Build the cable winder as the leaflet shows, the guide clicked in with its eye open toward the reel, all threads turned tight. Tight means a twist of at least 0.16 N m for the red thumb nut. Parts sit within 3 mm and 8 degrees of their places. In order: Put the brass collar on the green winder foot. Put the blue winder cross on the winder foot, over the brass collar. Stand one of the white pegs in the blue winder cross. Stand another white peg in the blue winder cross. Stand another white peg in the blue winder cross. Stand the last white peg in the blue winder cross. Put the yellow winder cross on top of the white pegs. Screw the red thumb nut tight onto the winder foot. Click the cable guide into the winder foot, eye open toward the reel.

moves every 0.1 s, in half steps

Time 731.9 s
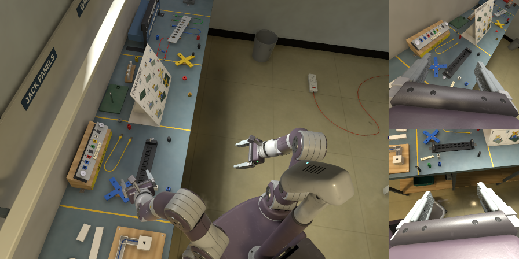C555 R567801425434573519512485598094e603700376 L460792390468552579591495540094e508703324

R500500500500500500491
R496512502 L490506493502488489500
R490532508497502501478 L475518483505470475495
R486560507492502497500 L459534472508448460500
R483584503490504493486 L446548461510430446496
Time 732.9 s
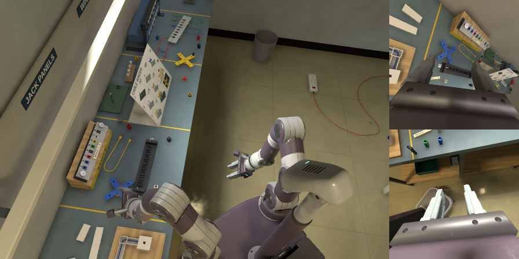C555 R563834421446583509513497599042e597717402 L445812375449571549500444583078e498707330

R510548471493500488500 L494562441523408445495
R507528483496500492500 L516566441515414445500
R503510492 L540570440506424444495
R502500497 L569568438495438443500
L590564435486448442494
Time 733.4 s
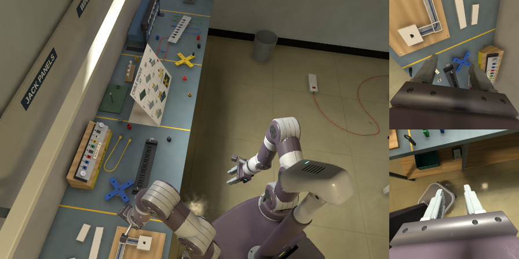C555 R564841417450587506512500599042e595721405 L453831358468593520419462545062e492711334

L585548442483460450500
L562528458487474465500
L545516470490484476500
L540512474490486479500
L538512475491486482500
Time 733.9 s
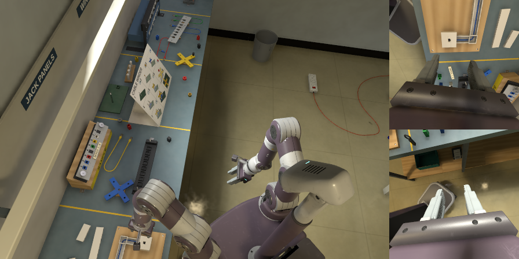C555 R564841417450587506512500599042e595721405 L467837349491599506405489530062e488713336

L538512475491484482500
L550510473489470478496
L570508472485446468500
L578508481486422467500e485508512
L572506501493406471500e491512503
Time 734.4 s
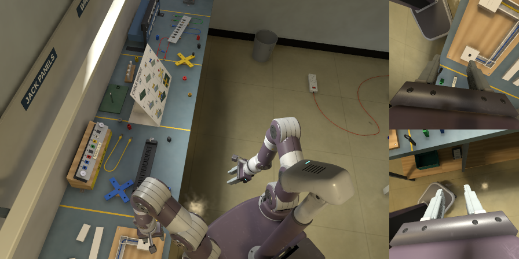C555 R564841417450587506512500599042e595721405 L483840343516599497403515483058e485714338

L561504517497396476496e497512498
L554502527496394478500
R501498498 L546498529494394477500
L538498533495394475500
L530498537495394475496
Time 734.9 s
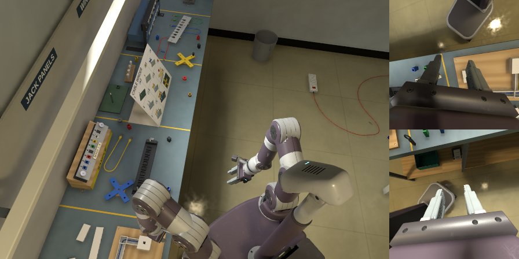C555 R564841417450587506512500599042e595721405 L495841349530595512453526416054e484717338

L522496539495394475500
L513496538494394474497
L503496538494394474500
L495498535494394474500
L488498533495394475500
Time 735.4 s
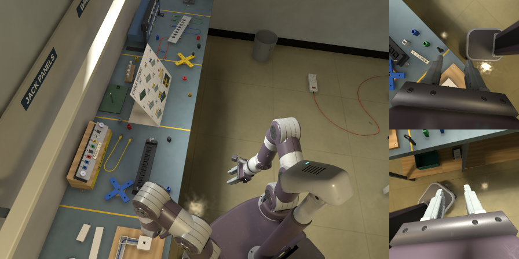C555 R564841417450587506512500599042e595721405 L498840360529589535547519414047e484719337

L479500527495396475496
L475500519497402476500
L474500514499418480500
L480500508500440486500
L488500504500462490500
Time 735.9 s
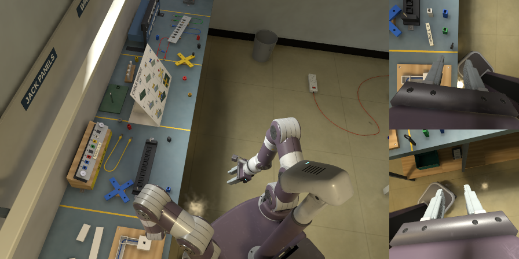C555 R564841417450587506512500599042e595721405 L492841365512587548596502473043e485721336

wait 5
R501498498
L501498498
hold
hold
hold
B502498504
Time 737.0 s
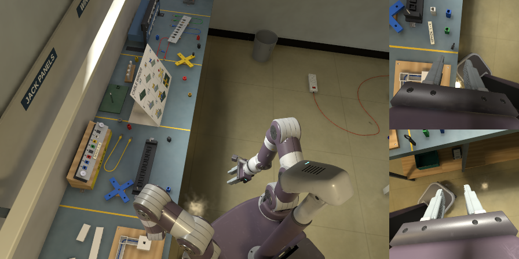C555 R564841417450587506512500599042e595721404 L491841365510587549598500479043e485721336

B508491516
B516482533
B525474549
B531469561
L501500508 B535465568
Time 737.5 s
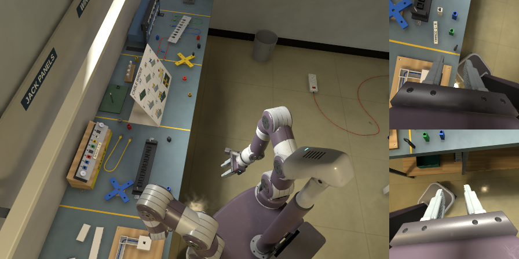C555 R555840428450587500499500600042e587721420 L490840367504586550600500492043e487721338

B536465569
B533467565
B528472555
B521479542
B512488524
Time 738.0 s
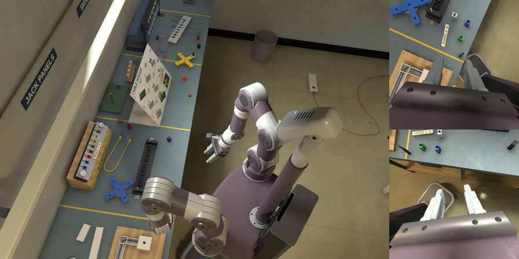C555 R537841445451587489478501598042e570721443 L486841372493587549599500514043e489721341

B505493512
B504490515
B508480530
B513469547
B518460560
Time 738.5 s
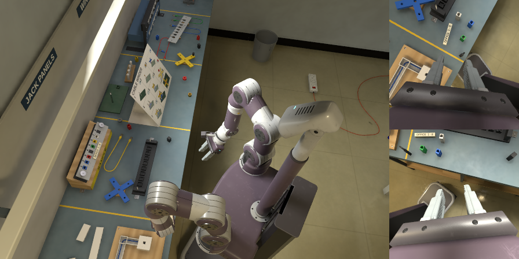C555 R530840448453587485469500595042e564721452 L487840370489586549597500523043e493721343

B521455567
B521453569
B519456566
B517462557
B513471545
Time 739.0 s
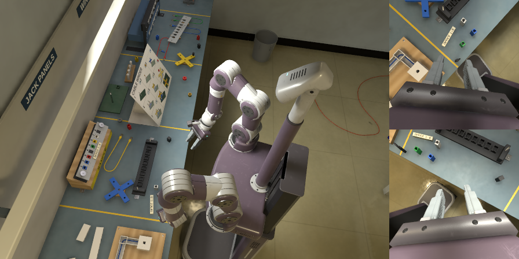C555 R515841463458587473448501585042e547721472 L490840377478587545589500545043e503721349

B508482528
B503492514
B501491513
B500481527
B501467544
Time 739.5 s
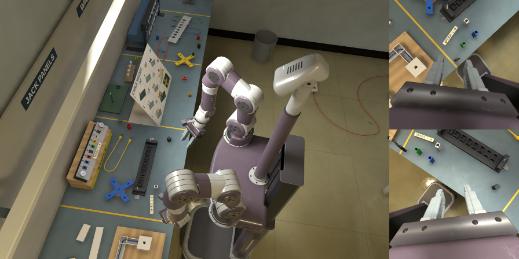C555 R510840464460587471442500581042e540721477 L491841376474586544586500551043e508721352

B502457558
B503451566
B503449569
B503452566
B503458558
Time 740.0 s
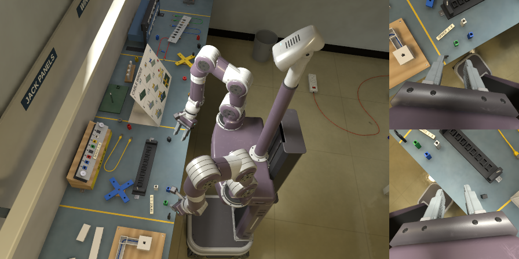C555 R500841473468587462424500565042e527721491 L503840384465587536571500570043e524721362

B502468545
B501480528
B499490514
B496491513
B490483527
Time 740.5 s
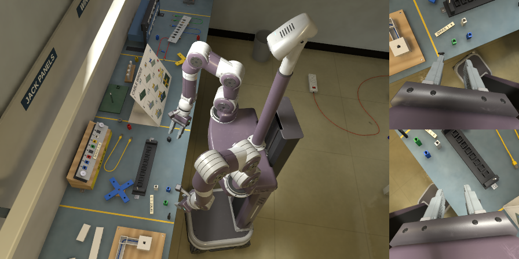C555 R495841475472587459418501557042e521721496 L507841386462587532564500577043e531721367

B484472545
B479462559
B477456567
B476454569
B478456566
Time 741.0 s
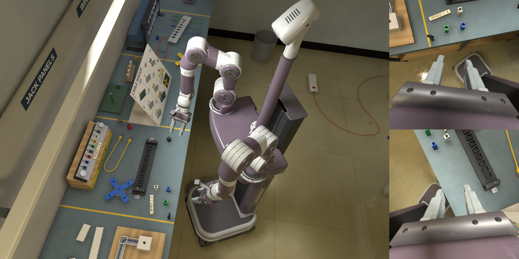C555 R497840479481587454408500539042e517721505 L528840395455586523546500589043e553721380

B481462558
B485471546
B490482529
B495492514
B494493513
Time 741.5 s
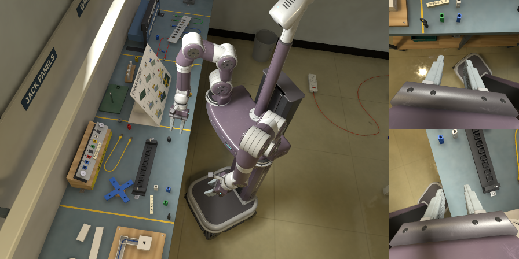C555 R497841481488586451403500525042e513721509 L539840402453587517533500594043e567721391

B487486526
B478476544
B472468558
B469462567
B468460570
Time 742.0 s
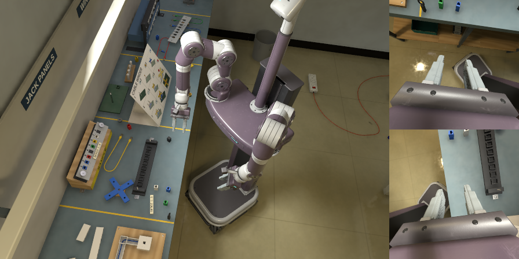C555 R501840483495587450400500509042e512721514 L556840412450586509518500598043e584721406

B469463567
B473468559
R500500494 B478475547
B486484530
B493493514
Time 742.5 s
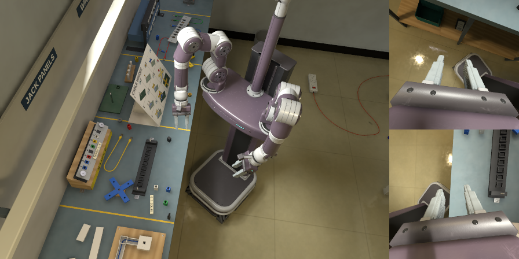C555 R504841486505587450400500491042e510721518 L571840426450586499499500600043e601721426

B494494512
B486489525
B476479543
B468472557
B463467566
